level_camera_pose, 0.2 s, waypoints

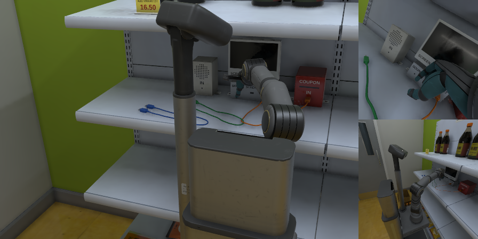R 188 523 1357, -20 91 36, 21 -32 93, 14, tips 13 21 104, 13 58 105, 5 36 62. Base. Camera 593, -2 42 91, 100 4 0
R547631589480591536521468593014t500500500i500500500m500500500 B500500500

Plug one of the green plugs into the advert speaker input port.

R534632592470586542546474585014
